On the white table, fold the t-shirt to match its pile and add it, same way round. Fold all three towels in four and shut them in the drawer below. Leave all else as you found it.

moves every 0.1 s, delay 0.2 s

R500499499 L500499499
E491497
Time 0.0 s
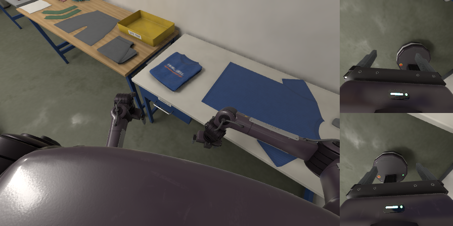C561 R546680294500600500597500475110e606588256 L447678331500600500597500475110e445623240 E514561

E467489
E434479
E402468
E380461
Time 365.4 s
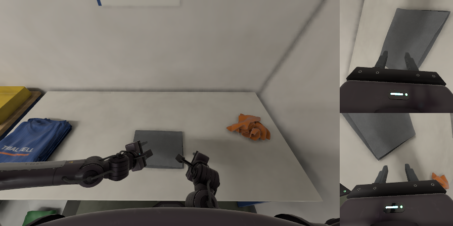C550 R526656302498583556551452572048e566620200 L473652316526573563532555423048e379574264 E500550

R496500500499513510500e495502502 L509498510496489498500
R496500500499513510500e495501501 L508498510496489498500
R496500500499513510500e496501501 L508497510495488498500
R497499501499513510500e494500500 L508497510495488498500e522523513
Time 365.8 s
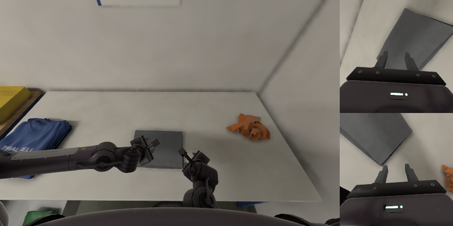C550 R524656303496583555571463560048e564621200 L476650321517576562547549426048e385580270 E500550

R496499501499513510500e495500500 L509498509496488498500
R496500500498513511500e492500498 L509498510496488498500
R496500500499512510500 L509499510495488497500
R496503500499511509500 L514505512495486497500
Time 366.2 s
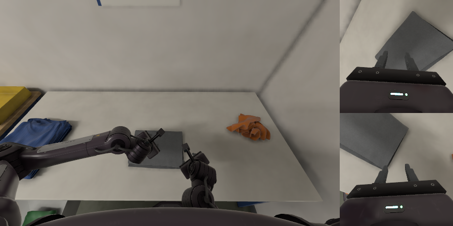C550 R522657303495584554586477545048e561621200 L480650326510580559561542433048e396592275 E500550

R495507499499509507500 L521512513494484497500
R495509500499508506500 L525515514493483497500
R495509500500508507500 L525514514494483497500e550515512
R495508499500509507500 L525514514494483497500e547510510
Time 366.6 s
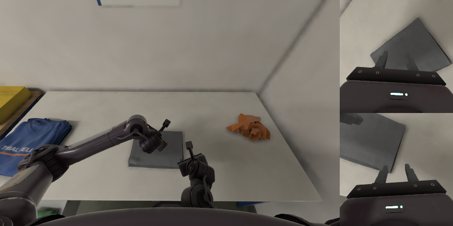C550 R519659304492584554595490529048e556619196 L489654333500585552579532448048e416603279 E500550

R494508498499509506500 L525513514494483497500e546509505
R494509499499508506500 L525514513494483496500e544509500
R494509499500508507500 L524514514494483496500e540507498
R494509499500508507500 L524514514494483496500e537503498
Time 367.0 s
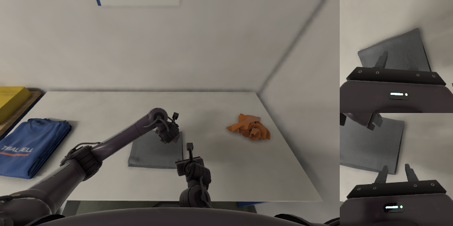C550 R517663304491584554598499518048e550618193 L498660338493590543590524465048e436608281 E500550

R494508499499508507500 L525513514494483496500e533497501
R494508499499508507500 L525513514495483496500
R494508500499508506500e496500501 L522512514496484497500
R496505500500505503500e502503503 L513507509498491498500
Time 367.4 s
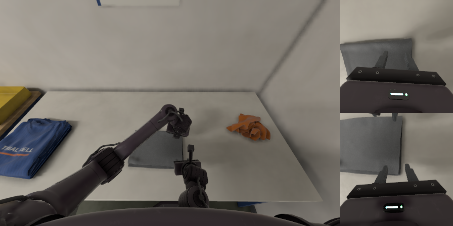C550 R514667304489583554599510505048e545615190 L509667344488594531598516488048e452607281 E500550

L504501504500497499500
hold
R499499498500500500500
hold
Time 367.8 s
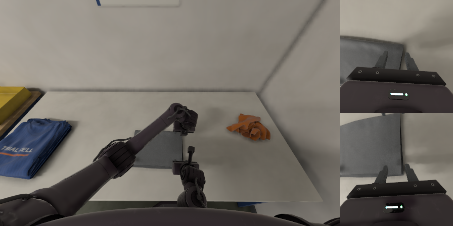C550 R513669304489583555599514499048e546616191 L514669347486596526599514499048e457604283 E500550

hold
hold
R499499499 L499499500
R499499499
hold
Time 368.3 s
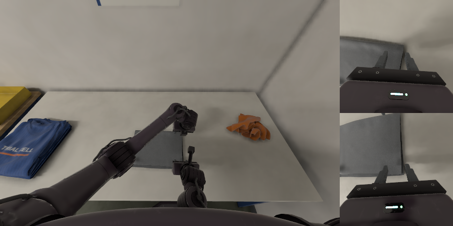C550 R513669304489583554599514499048e546616191 L514669348487596526599514499048e457604283 E500550

hold
R500504499 L500505499
R500510499 L499510499
R499512499 L499512499
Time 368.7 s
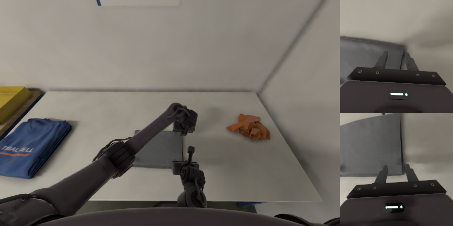C550 R513670304489583554599514499048e546616191 L514670348487596526599514499048e457604283 E500550

R499511499 L500513499
R500511499 L500513499
R500511499 L500511499
R500507499 L499506499
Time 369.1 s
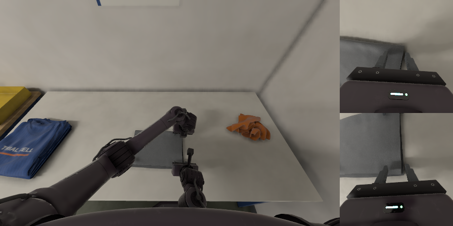C550 R513675304489583554599514499048e546616191 L514676348486596526599514499048e456603284 E500550

R499502499500500500494 L499502499500500500494
R498501499500500501500 L498501499
R497501499500500503488 L497501499500500502489
R496501499 L495501499500500503500
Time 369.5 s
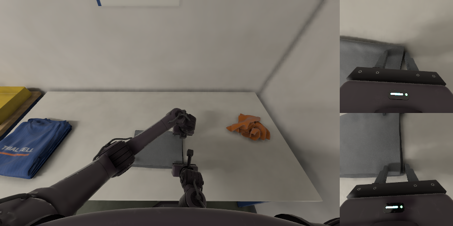C550 R513677304489583555599514499049e546616191 L514678348487596526599514499049e456603284 E500550

R495501499499500503490 L494501499500500504483
R494501499499500503500 L494501499500500504500
R496501499500500503495 L494501499500500503490
R495501499500499503500 L493501499499500503490
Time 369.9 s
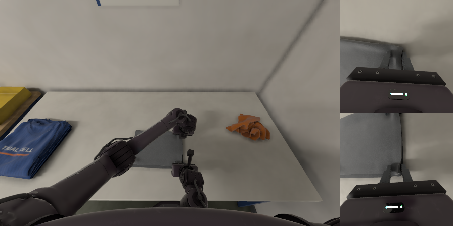C550 R512677304486583555598518498029e545615190 L513678348483595527598518499032e457603284 E500550

R496501499500499503494 L494500499500500503497
R494501499500500503500 L495501499500500503500
R495500499500500502491 L495501499500500503490
R494500499500500502491e501502502 L492501499500500502490
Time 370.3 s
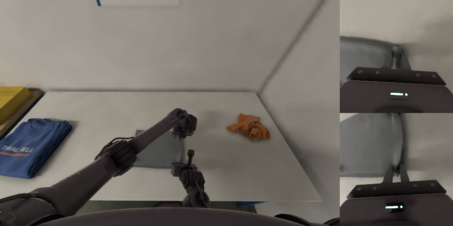C550 R509677304481581555597523499012e544615190 L511678348479594526597522499023e458602284 E500550

R495500499500500501495e505503504 L491500500500500501490
R496500499500500500495e504503504 L495499499500500501493
R498500499500500499495 L497500499500500501493
L499500499500500500493
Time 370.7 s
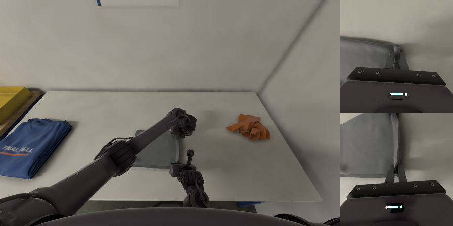C550 R508677304480581555597525499009e546615190 L509677348477594526597524499014e458603284 E500550

L500500499500500500495
L499502499500500500495
hold
hold
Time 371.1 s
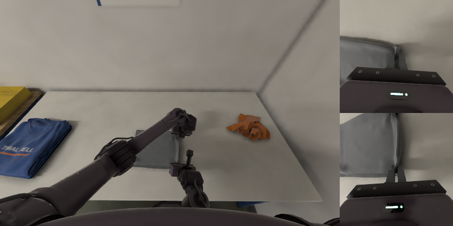C550 R508676304480581555597524499007e546615190 L509677348476593527597525499009e458603284 E500550

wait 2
Le502494504
Le504488509
L500502499e506485512
Le507484512
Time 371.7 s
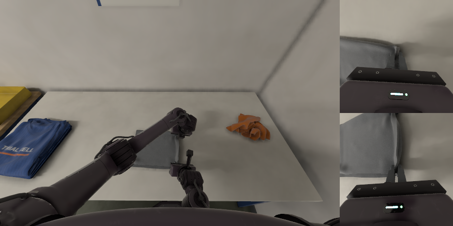C550 R508677304480581555597524499007e546615190 L509677348476593527597525499009e458600286 E500550

Le507483511
Le507483510
Le507484508
Le508484507
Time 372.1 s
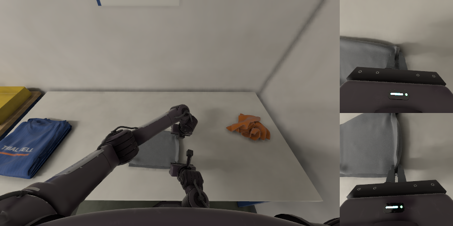C550 R508676304480581555597524499007e546615190 L509677348476593527597525499009e461593291 E500550

Le508484507
Le508486506
Le508486504
Re509503505
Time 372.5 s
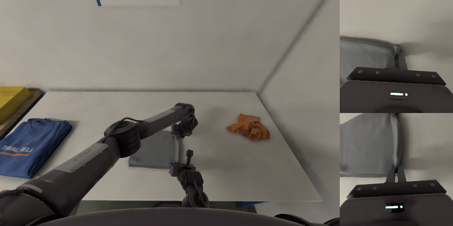C550 R508676304480581555597524499007e546615190 L509677348476593527597525499009e465586294 E500550

Re527509511 Le503495501
Re539512517
R500501500e541510521
Re540508524
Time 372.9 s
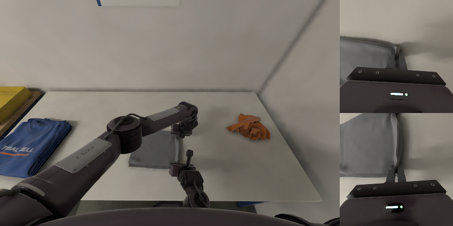C550 R508676304480581555597524499007e556618194 L509677348476593527597525499009e466584295 E500550

Re539506526
Re537504527
Re535501529
Re532499530
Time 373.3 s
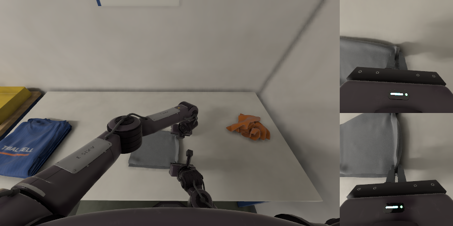C550 R508676304480581555597524499007e573620204 L509677348476593527597525499009e466583295 E500550

Re530497531
Re527496531
Re524494531
R499501499e522493532
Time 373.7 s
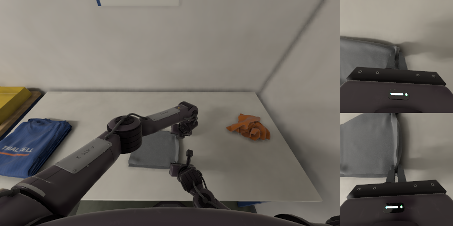C550 R508677304480581555597524499007e586619217 L509677348476593527597525499009e466584295 E500550

Re520492532
Re518491531
Re516490530
Re513489530
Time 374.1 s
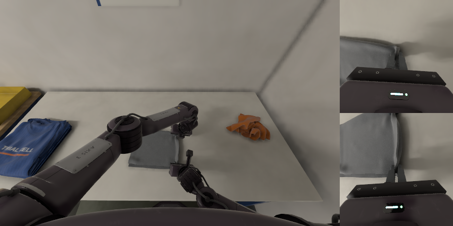C550 R508676304480581555597524499007e594616231 L509677348476593527597525499009e466584295 E500550

Re515485538
Re512486533
Re508487527
R497494499499500497500e501492524 L496494499500500496500
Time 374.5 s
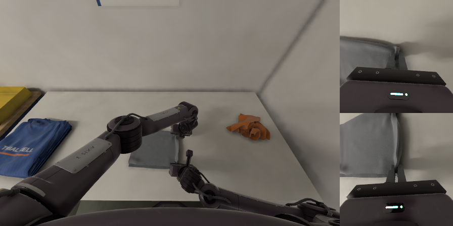C550 R508677304480581555597524499007e599611244 L509677348476593526597525499009e466583295 E500550

R491483499499500493500e492499521 L490483499500500493500
R485475499500500491500e484503523 L485475499500500491500
R483472498500500491500e481501529 L484471498500500490500
R482476498500500491500 L483475498500500490500
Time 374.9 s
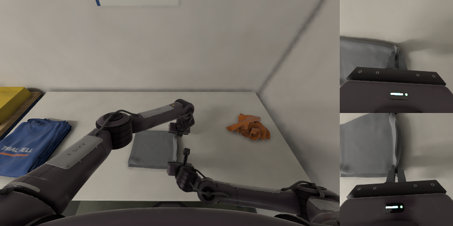C550 R504670304487583555599517499006e597609254 L505671348484595526599517499008e452582298 E500550

R481483499500500490500 L481482498499500491500
R479488498500500490500 L480487499499500491500
R478489498500500491500 L479489500500500490500
R478489499500500491500 L478489499500500490500
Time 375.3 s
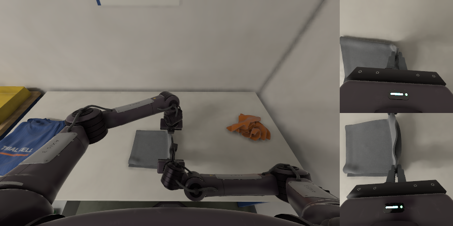C550 R497662304498584554600503499006e586609268 L497662348497597526600503499008e433580299 E500550

R478489499500500490500 L479488498500500490500
R479488499500500490500 L479488499500500491500
R479488499500500491500 L479488499500500491500
R485491499500500494500 L486491499500500493500
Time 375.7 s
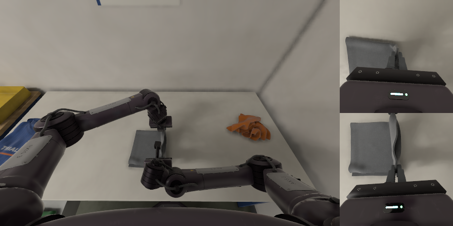C550 R487657304510583554599488499006e571610274 L488657348511596526599489499008e416580294 E500550

R494496499500500497500 L494496499
R501499499
L502500499
hold
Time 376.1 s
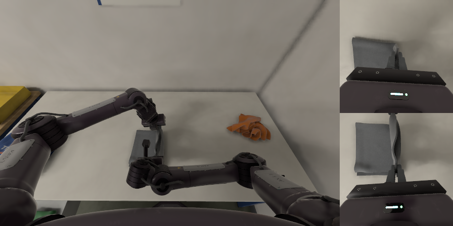C550 R484655304515583554598482499006e565611275 L485655348517595526599483499007e410580292 E500550

hold
hold
R500499498 L500500498
R500499498
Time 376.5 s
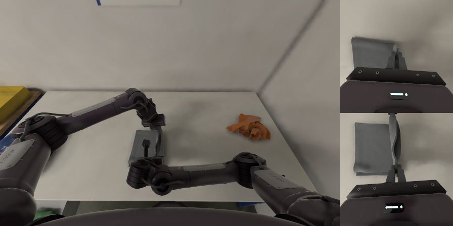C550 R483655304515583554598483499006e564611275 L484655348517595526599483499007e410580292 E500550

hold
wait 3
B500501500
B500510499
B500523498
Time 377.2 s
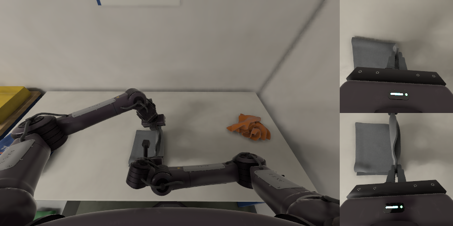C550 R483655304515583554599483499006e564611275 L484656347517595526599483499007e410580291 E500550

B500536498
B500543498
B501543498
L501499499500500499500 B501535498
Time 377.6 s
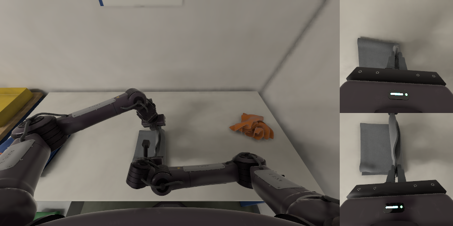C550 R482655304515583554599483499006e559611275 L483655347516595526599484499007e405580291 E500550

L505499499 B500521498
hold
hold
hold
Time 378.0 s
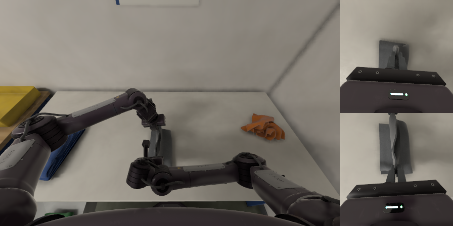C550 R485655304516583554598482499006e568611275 L486656347517595526598482499007e413580291 E500550

hold
hold
hold
hold
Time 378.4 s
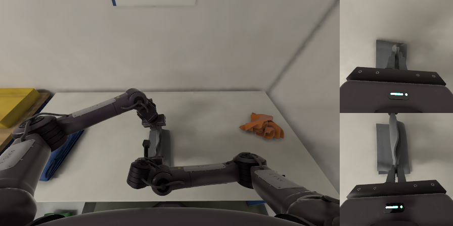C550 R483655304515583554599483499006e563611275 L484656347517595526599483499007e408580291 E500550

hold
hold
hold
hold
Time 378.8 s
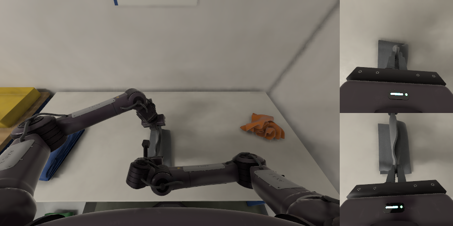C550 R483655304515583554598483499006e564611275 L484656347517595526598483499007e410580291 E500550

R510495499500500501500 L511497499500500501500
R521491500 L523494500
R527490501500499501500 L530493500500499501500
R527491500500499501500 L529494499500499502500
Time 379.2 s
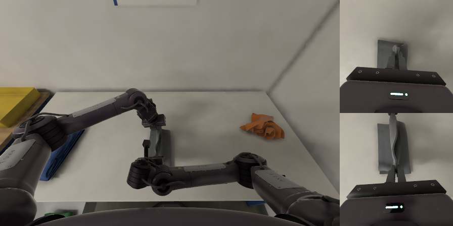C550 R487654304514583554599484499006e570610275 L488655347516595526599483499007e415580294 E500550

R525491499500500501500 L527494499
R521492500 L523494499
R505499500501500497500 L507500499500500497500
R487508499501500494500 L489507499500500494500
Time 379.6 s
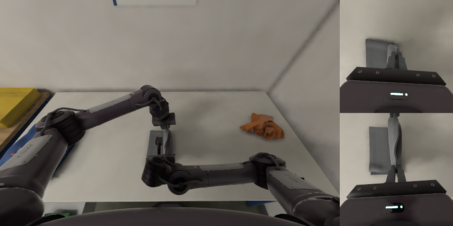C550 R497650304512583554599486500006e580608273 L499653347514596526599486500007e424580297 E500550

R477512499500500492500 L479511499501500492500
R477513499500500491500 L479511499501500491500
R481513498500500492500 L483511499500500492500
R485513498500500493500 L487511499500500493500e480503488
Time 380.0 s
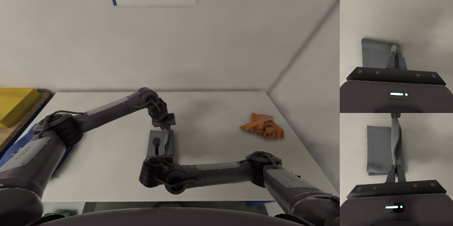C550 R492654304519582554597477500006e569609276 L495656348522594526597477500007e414583292 E500550

R488514498500500493500 L489512499500500493500
R487514499500500493500 L488512499500500492500
R486514499500500494500 L487512499500500492500
R486513499500499494500 L487511499501500493500
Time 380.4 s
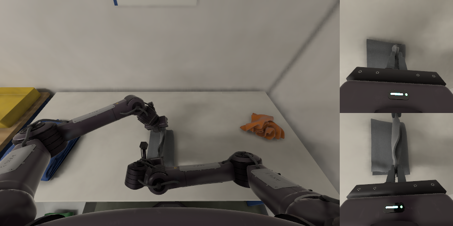C550 R485660304529579554594466500006e557611276 L489661348532591526594467500007e405585286 E500550

R487512498500499494500 L489510498500500494500
R489510498500500495500 L491509498500500495500
R491509499500500496500 L491509499500500495500
R491509499500500496500 L491509499500500495500
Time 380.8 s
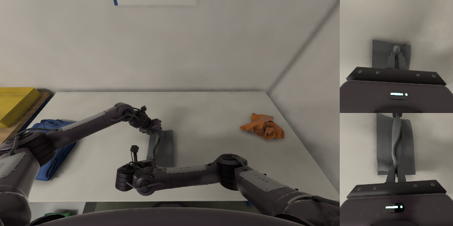C550 R479666304536576554590457500006e548612274 L484666348541588526591458500007e401587281 E500550

R490509499500500496500 L490508500500500495500
R490508499500500496500 L490507499500500496500
R494505499 L494504499
R499501499500499499500
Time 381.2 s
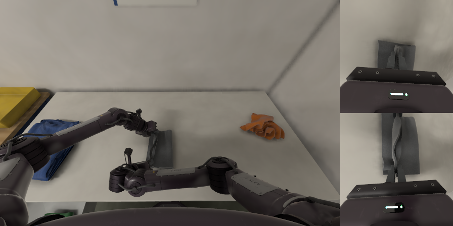C550 R474670304541573554587452500006e539612272 L479671348547584525587451500007e397588278 E500550

hold
hold
hold
hold
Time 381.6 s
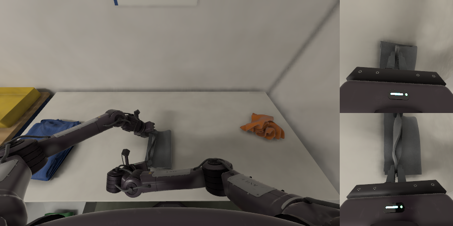C550 R473671304542573554587450500006e539612271 L478671348548584525587451500007e397588277 E500550

hold
hold
L502498499
hold
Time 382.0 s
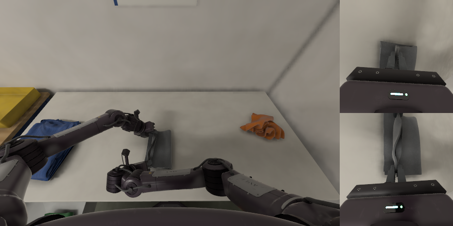C550 R473671304542573554587450500006e539612271 L478671348548584525587451500007e397588277 E500550

L501499499
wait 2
R500499499500500502520 L500499499500500499519
R500498499500500504500 L500498499
R499498499500500504500 L499498499
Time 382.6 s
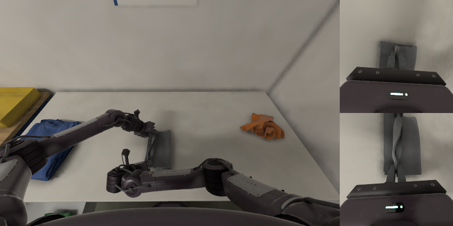C550 R473671304541573554587451500006e539612271 L478671348548584525587451500007e397588277 E500550

R498498499500500504500 L498498499
R495499499500500506500 L494498499
R491500499500500508500 L490499499
R489500499500500509500 L488499498
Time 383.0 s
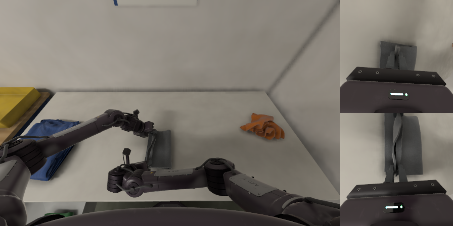C550 R472671304535576554591458500026e541613272 L477671348548584525587450500026e396588277 E500550

R489500499500500510500 L487499498
R489500499500500510500 L488499499
R490500499500500509500 L488499499
R490500499501500509500 L488499499
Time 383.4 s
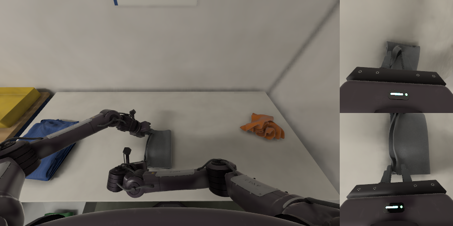C550 R467671304525580554595470500026e542613271 L471671348549584525587450500026e393587275 E500550

R490497499501500509500 L488497499e494494497
R495487499500500508500 L490487499e492490498
R500476499500500508500 L492476499e491488498
R503470499500500508500 L493470499e491487497
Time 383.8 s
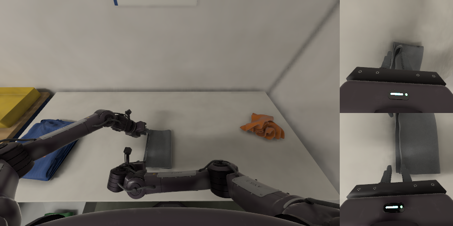C550 R463670304514582555599483500026e545614271 L466670348549584525586450500026e390584273 E500550

R504469499500500508500 L494469499
R503470499500500507500 L494470499
R502472499500500507500 L494472499
R501482500 L496483499
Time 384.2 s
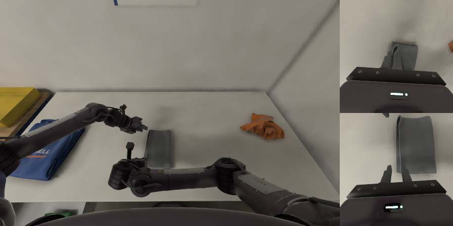C550 R463657304504584554600495500026e551613273 L462657348548584526587450500026e386579271 E500550

hold
L501500499
L501499499
R505499499500500500514 L501499498501500501524
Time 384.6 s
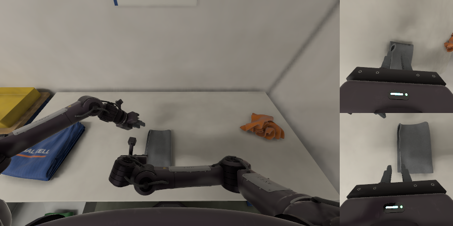C550 R463651304500584554600500500026e553613273 L461651348549584525587450500026e385577271 E500550

R522497501 L503499497501500503500
R540495504 L505500495500500506500
R549494506 L507499495500500507500
R550494505 L508499495500500507500
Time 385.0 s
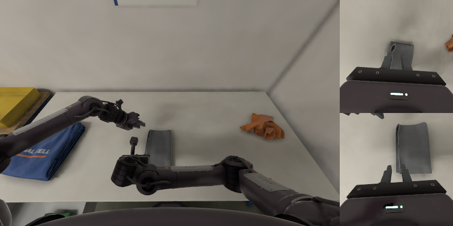C550 R470651305500584554600500500026e562613273 L462651347546585526588452500026e386577272 E500550

R548494505 L506499495500500507500
R548494505 L505499494500500507500
R548494505 L505499494500500507500
R548494505 L505499495500500507500
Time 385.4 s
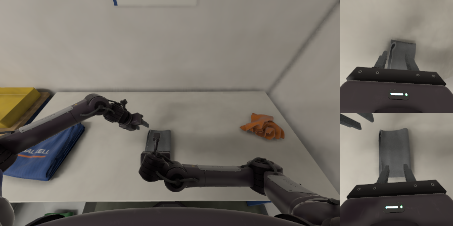C550 R491648308500584554600500500040e582611268 L463651345537589526593462500050e387577274 E500550

R548494505 L506499495500500507500
R549494506 L506499495500500507500
R548495505 L506499495500500507500
R546494506 L507500494500500507516
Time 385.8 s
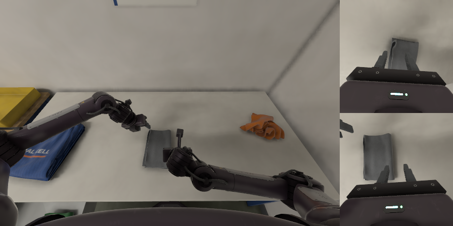C550 R512646310500584554600500500040e599609252 L465651343527593526596472500050e391577278 E500550

R543491513501500500500e490518439 L516505489500500509500
R541489519e464528439 L526510485500500512500e533505526
R541489522e442531446 L532513483500500513500e543506530
R543490523 L534513483500500514500e550501531
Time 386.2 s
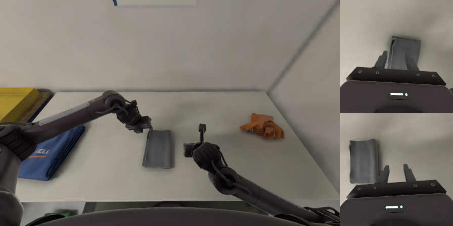C550 R532642315499584554600500501040e594616225 L471653340515595526599485500052e400578286 E500550

R544490523 L534513482500500514500e556493531
R543489522 L533513482500500514500e562486529
R542489522500501500500 L533513482500500514500e568483524
R539489522 L532511483500500513500e570483516
